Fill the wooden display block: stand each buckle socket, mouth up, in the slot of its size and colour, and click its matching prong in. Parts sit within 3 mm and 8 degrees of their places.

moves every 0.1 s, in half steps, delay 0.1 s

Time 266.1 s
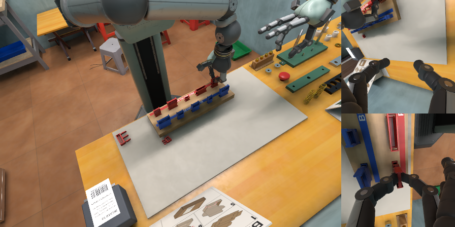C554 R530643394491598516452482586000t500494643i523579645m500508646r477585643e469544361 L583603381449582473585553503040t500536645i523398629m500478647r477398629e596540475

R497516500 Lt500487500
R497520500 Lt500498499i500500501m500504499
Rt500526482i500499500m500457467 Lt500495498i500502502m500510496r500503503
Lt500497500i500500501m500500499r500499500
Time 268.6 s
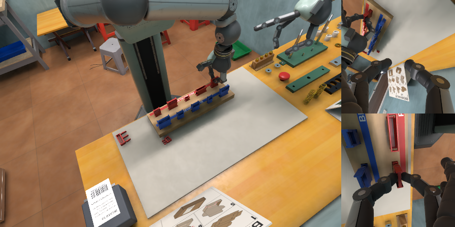C554 R530641394491598515452482586004t500490643i523579644m500512646r477586642e469544361 L578600379450582473576527441022t500521645i523398629m500481647r477398630e595537474

R465460477t500495501i500516490m500502500r500511492 L442512470469550485500
R442468463498500499500t500496501i500511492m500503500r500509493 L439512471469550485500
R426476455497498497500t500494501i500508494m500505501r500506495e430474459 L437514469469550485500
R410482450497498497500t500491500i500503497m500509500r500503497e416476455 L437516469467550483500
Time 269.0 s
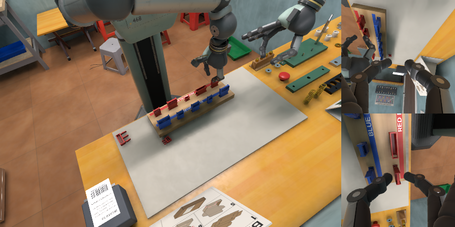C554 R523633389492599515452483586019t500481644i523599632m500518646r477599632e461538356 L567603373450582473551503414022t500521645i523398629m500481647r477398630e594537470

R398486445497498497500t500489500i500504496m500511500e406480454 L437514469468550482500
R391490440494498498500t500488500m500512500r500503497 L439514471470550483500
R384494437494498498500t500487500i500503498m500512500 L440516469469550485500
R378500434494498498500t500489500m500510500 L442518470469548485500
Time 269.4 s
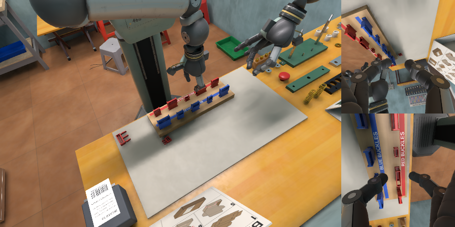C554 R503630377494599512450487585040t500471645i523599632m500528646r477599632e440534346 L554606365450582473514477404022t500521645i523398629m500481647r477398629e593535463

R378502434494498498500i500504497 L443516472471546484500
R378506434494498498500i500502498e372498489 L443516475471546484500
R378510434493498497500 L445516476473544486500
R380514438491498498500 L448516476474540487500
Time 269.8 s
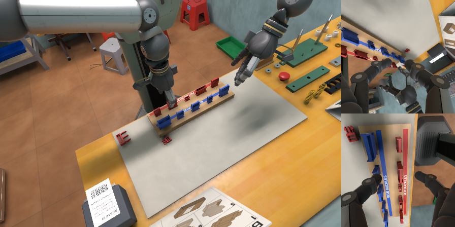C554 R476631362497600508448492585059t500461645i523603629m500538646r477600632e411533340 L541610359450582473475456413022t500521645i523398629m500481647r477398629e591534454

R383518438493498499500i500502498 L451516475474540487500
R389522440493498499500 L455516476478536490500
R393526444493498499500e392534525 L458516479482528490500
R405532451e409536526 L463514483489516494500
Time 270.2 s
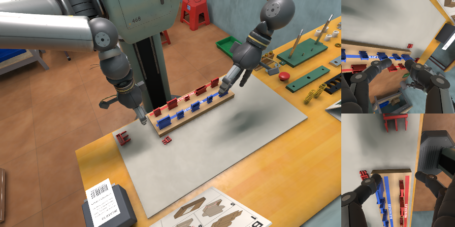C554 R451635349499600503447497584060t500460645i523600631m500538646r477600632e383539343 L531614353449582473448446434022t500521645i523398629m500481647r477398629e587534446

R420538458496500499500e426540525 L466514485
R442546470e452538515 L470512486
R462548480e478530505 L476510488
R482532490 L487506494
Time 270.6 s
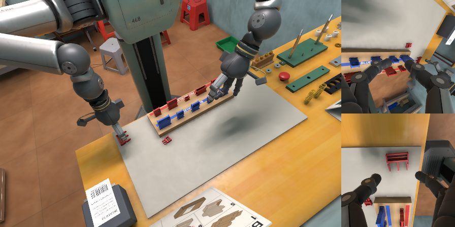C554 R434644340501600501446500584060t500460645i523601631m500538646r477600632e365548348 L523618349450582473442445440022t500521645i523398629m500481647r477398629e584534439

hold
R500498503497500500500 L502498504497500500500
hold
hold
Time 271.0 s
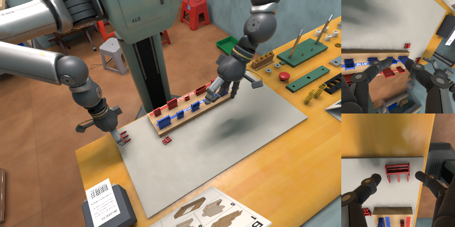C554 R432648338500600500446500584060t500460645i523601631m500538646r477600632e364550349 L521619348450582472442444441022t500521645i523398629m500481647r477398629e584535437

hold
hold
R503498503
L502498504
R503498503 L505498504
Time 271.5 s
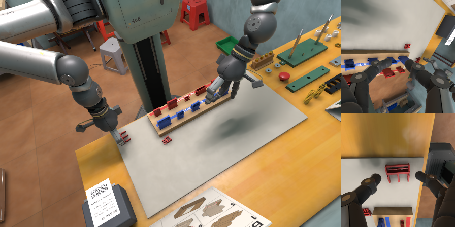C554 R432648338500600500446500584060t500460645i523601631m500538646r477600632e364550348 L521619348450582472442444441022t500521645i523398629m500481647r477398629e584535438

hold
hold
hold
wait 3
R500510500
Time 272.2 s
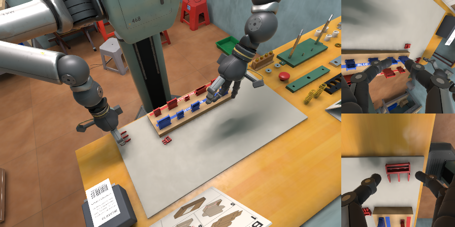C554 R432648338500600500446500584060t500460645i523601631m500538646r477600632e365550348 L522619348450582472442444441022t500521645i523398629m500481647r477398629e584535438

R498522499 Lt500498500m500502500
R498526499 Lm500504499
R499524502 L500498503t500493498i500503503m500510497r500503502
R500518503 Lt500499500i500499500m500501500r500500499
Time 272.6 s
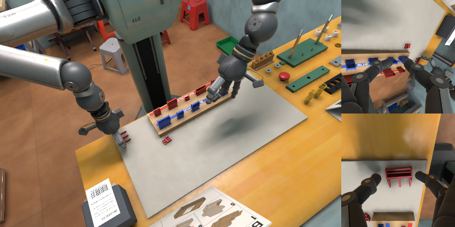C554 R432653338500600500446500584060t500460645i523601631m500538646r477600632e365552347 L522619348450582472442444441018t500519645i523398629m500483646r477398630e584535438

R500514503t500502500i500502498m500498500r500503497 Lm500498501r500499499
Rt500505500m500495500 L500496503500502500500i500499499
hold
R499500502500500500500t500505500 L500498503498502499500
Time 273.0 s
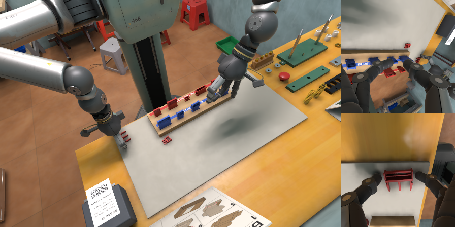C554 R432655338500600500446500584057t500462645i523600631m500538646r477599632e366553347 L522618348450582473441444441017t500518645i523398630m500484647r477397629e584535438

Rt500505500
Rt500505500m500495500 L503498503498502499500i500498498
L503496503498504499500
R500498500 L500496503497504500500
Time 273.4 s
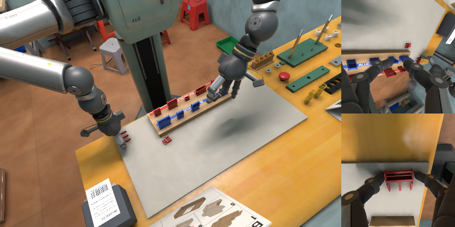C554 R432655338500600501446499584052t500467645i523600632m500537646r477599632e366553347 L522618348450582473440444443017t500518645i523399631m500483647r477397629e584535438

R500496500 L500498503496504499500
R500492503m500499500 L500498503497504497500
R499484502t500507499i500502499m500492499r500502498 L500496503498504499500
R491470495t500512497i500498501m500483497r500499501 L500496503498504499500
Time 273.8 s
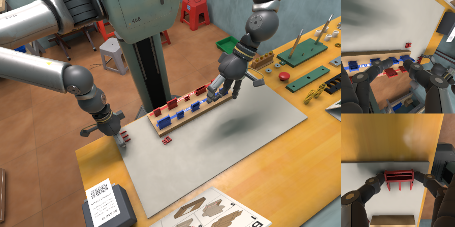C554 R432654338500600500446500584049t500468645i523600632m500535646r477599632e366553347 L522618348450582473438444446017t500518645i523399631m500483647r477397629e584534438

R483458489500504500500t500516495i500495504m500477494r500496503 L502496504497504497500
R488446483500520500500t500515496i500494505r500494504 L500498503496504499500
R504436480500542500500t500515496i500494505m500477494r500494505e503472505 L500498503496504499500
R531436484505564497500i500493505m500478494r500493505e522468495 L500500503498504499500
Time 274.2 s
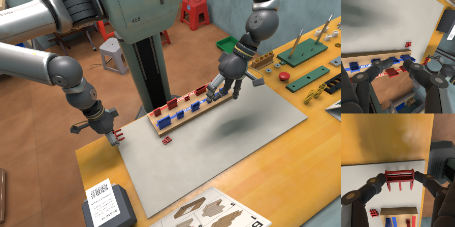C554 R430644335501600500455500589045t500470644i523596635m500533646r477594636e362551350 L522617348450582472436443449017t500518645i523399631m500483647r477397629e584534439

R556440489509578492500t500514497i500493505m500479495r500493504e530472488 L502500501498504499500
R575446494513588487500i500494504e533480485 L500500500497504497500
R587454498518594484500t500513497i500494504r500496503e534488484 L499500502496504499500
R593464503527596483500i500496502m500480495r500494503e532496482 L497500503497504500500
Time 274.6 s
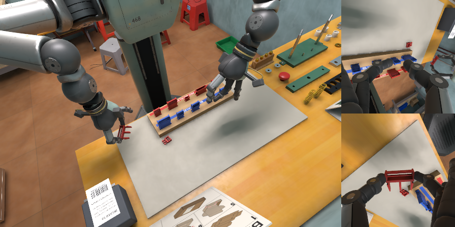C554 R443632332509599505513494599045t500470645i523589640m500533646r477586641e367545348 L522618348450582472433443452017t500518645i523399631m500483647r477397629e584534438

R600468507532600482500t500512497m500481496e531506481 L500500503498504499500
R603474509539600483500r500499500e531514481 L500500503497506497500
R605480511547600484500i500497501m500482496r500498501e526522480
R604486512553596486500i500496502r500497501 L499500502498504499500
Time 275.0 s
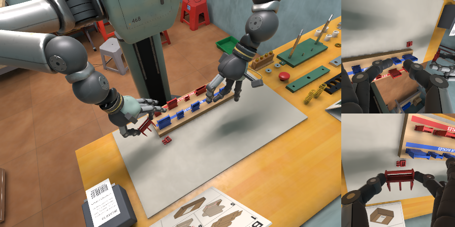C554 R465626333528594517574467559045t500470645i523585642m500534646r477582643e373545345 L522618348450582473431443456017t500518645i523399631m500483647r477397629e583534438

R604488515559596488500 L499500502498504499500
R600494517563590492500t500511497i500495502 L499500502497504500500
R597496520566586495500 L499498502496502499500
R590500522569578497500e524554483 L500500503498502499500
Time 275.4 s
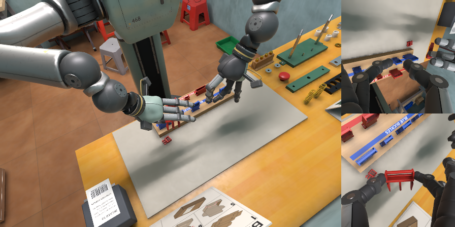C554 R488624336549582529587454482045t500470645i523580644m500534646r477578645e379553340 L522618348449582473430443458017t500518645i523399631m500483647r477397629e583534438

R585504523571574498500e521554486 L500498503498502499500
R575510522568564502500e521554486 L499500502498502499500
R566512523564556503500 L497500503498502499500
R556512523553542502500
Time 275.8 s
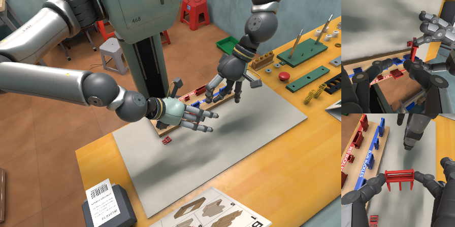C554 R506625341565566537563481425045t500470645i523578645m500534646r477578645e385564337 L522619348450582472428443460017t500518645i523399631m500483647r477397629e583533438

R545514521538528498500
R526508513521514496500 L499498502
hold
hold
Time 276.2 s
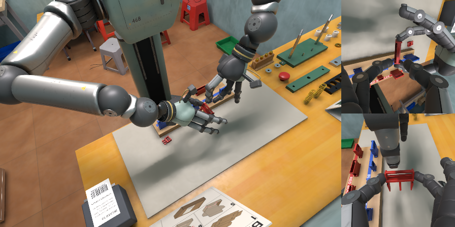C554 R514627345572557540548501412045t500470645i523578645m500534646r477578645e388573336 L522619348450582472428443460017t500518645i523399631m500483647r477397629e583533438

hold
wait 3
R497500503
hold
hold
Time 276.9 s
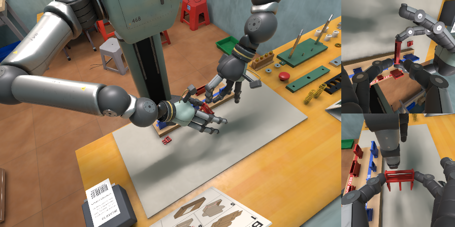C554 R514627345572556540548500412045t500470645i523578645m500534646r477578645e388574336 L522619348450582473428443460017t500518645i523399631m500483647r477397629e583533438

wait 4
L498504499
L498508493503502500500
L498512490504502498500
L495512491
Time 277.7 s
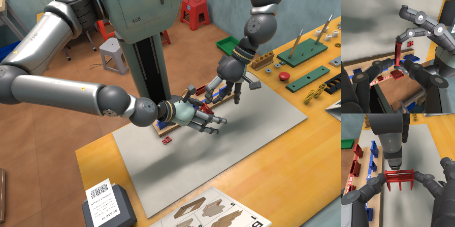C554 R514627345572556540548500412045t500470645i523578645m500534646r477578645e388574336 L521620347450582473428443460017t500518645i523399631m500483647r477397629e582534436

L494510495503500500500
L494510498
L491512498
L491514498
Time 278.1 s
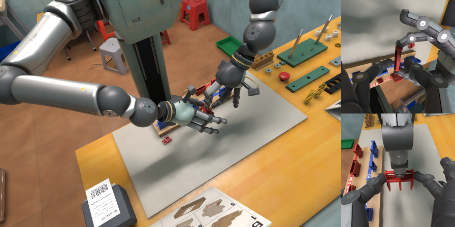C554 R514627345572556540548500412045t500470645i523578645m500534646r477578645e388574336 L520623345450583476427445459017t500518645i523399631m500483647r477397629e581535433

L491510498
L494508501t500499500i500498498m500502500
L496504502t500496500m500505500
hold
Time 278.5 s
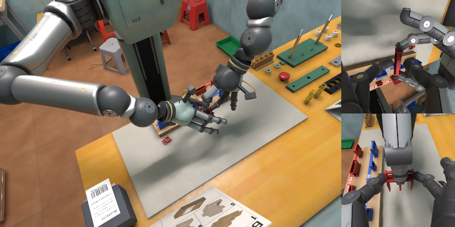C554 R514627345572556540548500412045t500470645i523578645m500534646r477578645e388574336 L519625345450583476427445459017t500518645i523399631m500483647r477397629e580536431

L499498502t500496500i500498498m500505500
Lt500496500m500505500
Lt500496500m500505500
Lt500496500m500505500
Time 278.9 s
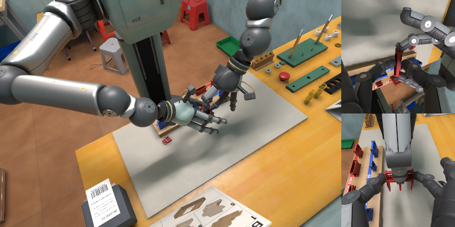C554 R514627345572556540548500412045t500470645i523578645m500534646r477578645e388574336 L518626344450583475427445459008t500514645i523400631m500489647r477397629e580536431

R500498503 Lt500496500m500506499
Rt500509498m500486497 Lt500499500m500503499
R500496503t500503499m500495499 Lt500489495i500499499m500520490r500503503
R499494502t500499500m500501500 L499496502t500477487i500502502m500535476r500506505
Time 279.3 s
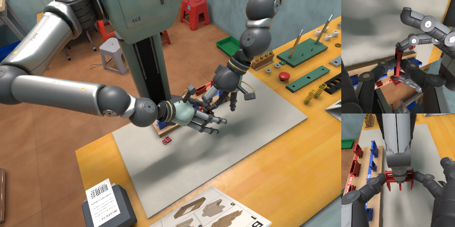C554 R514627345572556540548500412045t500470645i523578645m500534646r477578645e388574336 L519626344450583475427445459002t500512645i523400632m500492647r477397629e580536431

R493492499 L500498503t500470480i500505504m500543464
R485490496t500499500 L505500507i500507505m500542466r500506505e499496502
R475482490t500499500m500501500 L512500520503496500500t500472482i500507505m500543465r500506505
R466476485497498500500t500496500i500503499m500502500r500503499 L513496534507490501500i500507505r500507505
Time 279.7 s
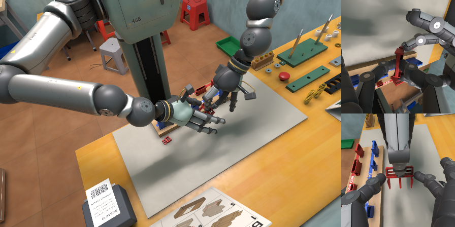C554 R512625344572556540548500412048t500469645i523578645m500535647r477578645e386573337 L519626345450583475428445459000t500508643i523406636m500494646r477403634e580536431

R451476484489494501500t500491500i500512493m500506500r500513493 L509492549524470499500t500474484i500507504r500507505
R438480481479486504500t500498500i500524484m500498500r500524484 L503488559544448497500i500506504
R427488482460474508500t500502500m500497500r500521486e478448511 L496488569555432493500r500506503
R423502487443462516500t500509499i500512492m500488499r500511492 L490490572559426488500i500505503r500505503
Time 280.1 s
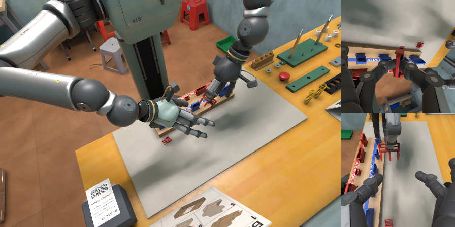C554 R500621339568562538555491417055t500464645i523593636m500537647r477594636e379569339 L521624356457589482443458429000t500508643i523414641m500494646r477411640e582533435

R424518492436450525500t500502500i500506496m500499500r500505496 L488492575559420481500i500503501r500504503
R429534496434442534500m500499500 L487496577556416476500i500501501r500505503e458468469
R439550499437436539500m500501500 L485502575550416471500i500501500r500502501
R449560502442432543500 L483510574544420469500i500502501r500498499
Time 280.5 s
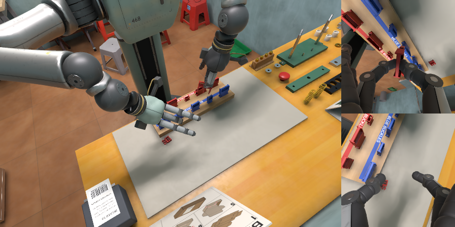C554 R483627337542587524584472453047t500468645i523603629m500533646r477602629e379556340 L518623372476597501495500400000t500508643i523416643m500494646r477417643e576527433

R465564505450432542500m500499500e596460483 L487522564534426471500i500499499r500499499
R479564506460434540500t500499500e605470485 L488532552526436475500i500501500
R489558507473444533500e597484489 L492538535514460486500i500502501r500499499
R496546505484460523500e575494494 L496536517r500501500
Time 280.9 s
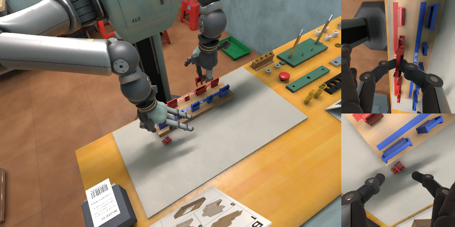C554 R476641337508600505599492506047t500467645i523603629m500532646r477603629e397548337 L515629385490598516546519413000t500508643i523417643m500494646r477417643e570527425

R499526504491480511500 L498522509i500503501r500503501
R497510503496492505500
Lr500504502
L499498502i500501500r500504502
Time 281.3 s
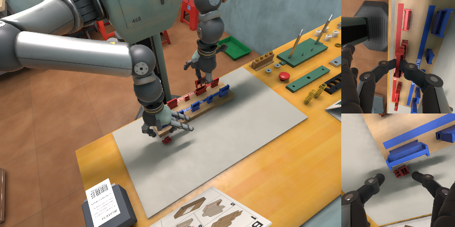C554 R475646337500600500598500520047t500467645i523603629m500532646r477603629e407547336 L515633386491598517548519414000t500508643i523421645m500494646r477419644e570529423

R500500503
R499512502 L500502500502502501500
R496524502 L500506500
R496530502498498499500 L500508500
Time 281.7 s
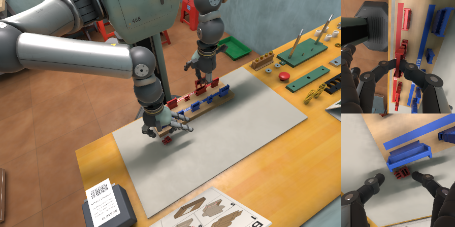C554 R475648337500600500598500520047t500467645i523603629m500532646r477603629e407548336 L515633386490598518547520414000t500508643i523422645m500494646r477422645e570530423

R497528503 L500508500
R497522503 L499508502
R499514502 L499510502
R497506500 L500508503
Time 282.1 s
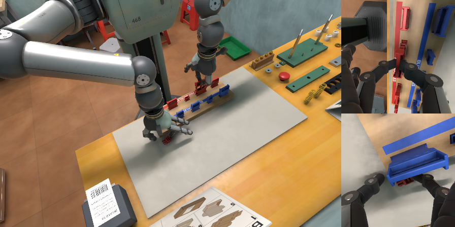C554 R474654337500600500598500521047t500467645i523603629m500532646r477603629e407552335 L515636386490598518547520414000t500508643i523422645m500494646r477422645e570531422

R494502498 L500502503
R488498493
R480498486
R477498484
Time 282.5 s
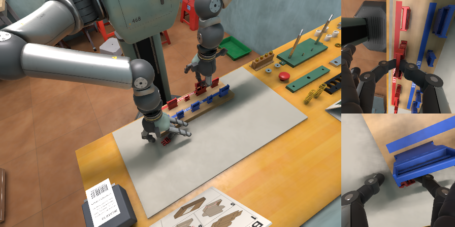C554 R472654335500600500598500521047t500467645i523603629m500532646r477603629e406552335 L515637386490598518547520414000t500508643i523422645m500494646r477422645e570532421

R476498485
R474498484
R479498485
R488490493
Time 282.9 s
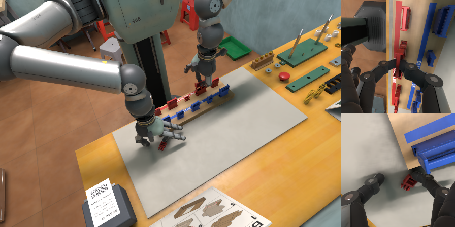C554 R467654331500600500598500521047t500467645i523603629m500532646r477603629e400553335 L515636386490598518547520414000t500508643i523422645m500494646r477422645e570532421

R499480502
R502470504e505480504
R499468502
R496470499
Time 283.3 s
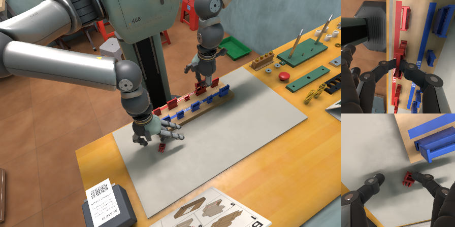C554 R466650331500600500598500521047t500467645i523603629m500532646r477603629e399550336 L515636386490598518547520414000t500508643i523422645m500494646r477422645e570532421

R496474499
R497484500
hold
hold
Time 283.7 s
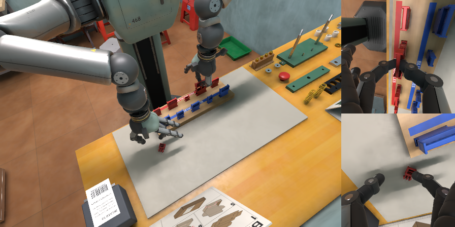C554 R466646330500600500598500521047t500467645i523603629m500532646r477603629e397548337 L515636386490598518547520414000t500508643i523422645m500494646r477422645e570532421

hold
R517494495500528500500t500503500m500497500
R533494491500558500500t500505500m500495500 Lt500474485m500543464
R536514491502562501500
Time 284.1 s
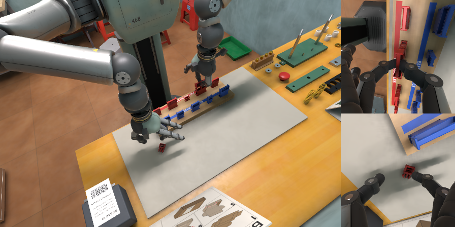C554 R468645329500600500600500507045t500467645i523603629m500531646r477603629e398548336 L515636386490598518547520414000t500508643i523422645m500494646r477422645e570532421

R529534493502552501500t500505500m500495500e536526491
R515528497500530500500t500502500m500499500e522516495
R504510501498510499500t500504499i500499501m500494499r500499501
Rt500501500i500500499m500499500r500500499
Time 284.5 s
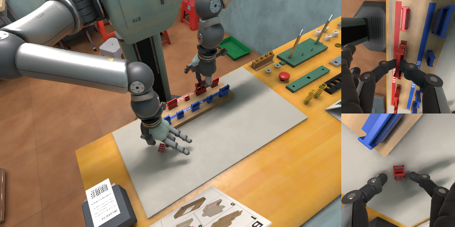C554 R473651328499600500597501476036t500472645i523603629m500526646r477603629e405552335 L515637386490598518547520414000t500508643i523422645m500494646r477422645e570532421

Rt500502500m500497500r500499500
Rt500507499i500498501m500490498r500498502
Rt500499500i500502498m500500501r500501499
Rt500496501i500502498m500505501
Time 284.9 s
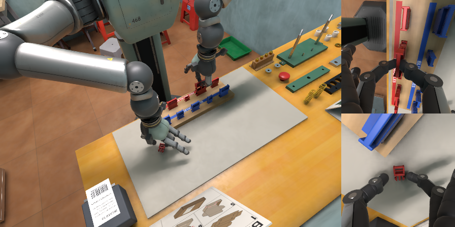C554 R473651328500600500597500476027t500476644i523598633m500520645r477602630e405552335 L515636386490598518547520414000t500508643i523422645m500494646r477422645e570532421

Rt500486504i500502498m500520505
Rt500471505i500502498m500530504
Rt500457501m500542501r500502498
Rt500462498i500503497m500537497r500502498
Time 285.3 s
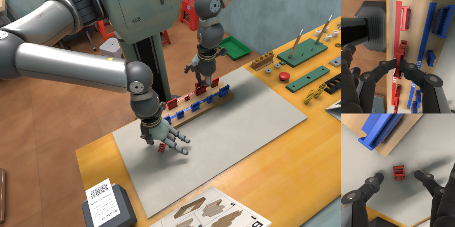C554 R473651328500600500597500476065t500459649i523596635m500542651r477598633e405552335 L515636386490598518547520414000t500508643i523422645m500494646r477422645e570532421

Rt500472496
Rt500487497r500502498
Rt500494498
Rt500496498i500505496m500502499r500503498
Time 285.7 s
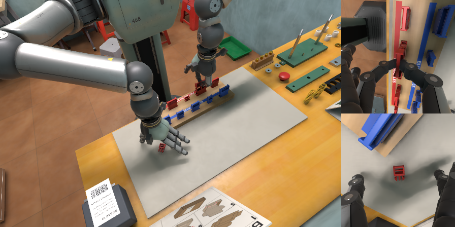C554 R473651328500600500597500476126t500427646i523595636m500573647r477597634e405552335 L515636386490598518547520414000t500508643i523422645m500494646r477422645e570532421

Rt500501499i500508493m500498500r500506494
Rt500505499i500507494m500494500
Rt500509500m500490500
Rt500511499m500490499r500503498
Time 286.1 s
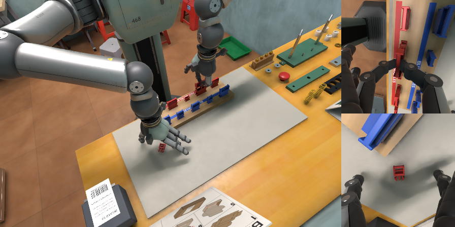C554 R473651328500600500597500476122t500429646i523600632m500569647r477601630e405552335 L515636386490598518547520414000t500508643i523422645m500494646r477422645e570532421

Rt500510499m500490499
Rt500508499m500490499
Rt500506500m500490500
Rt500505500m500489500
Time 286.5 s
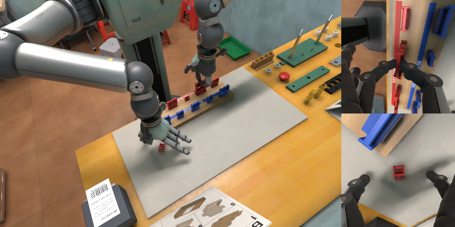C554 R473651328500600500597500476098t500440645i523601631m500556646r477603629e405552335 L515636386490598518547520414000t500508643i523422645m500494646r477422645e570532421

Rt500506500m500489500
Rt500508500m500488495
Rt500508500m500488490
Rt500509500m500489486
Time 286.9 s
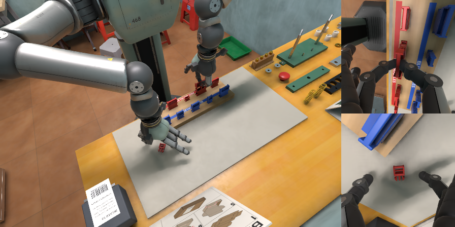C554 R473651328500600500597500476077t500446645i523601631m500542644r477603629e405552335 L515636386490598518547520414000t500508643i523422645m500494646r477422645e570532421

Rt500509497m500490488
Rt500509494m500490493
Rt500509491m500491497
Rt500509488m500497499
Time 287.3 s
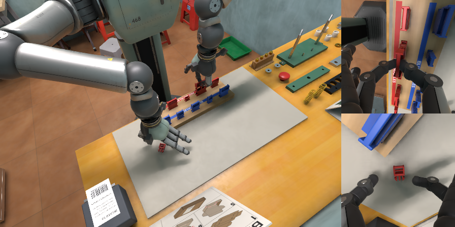C554 R473651328500600500597500476054t500457642i523601631m500529631r477603629e405552335 L515636386490598518547520414000t500508643i523422645m500494646r477422645e570532421

Rt500509488m500496500
Rt500510492m500498500
Rt500508496
Rt500505500
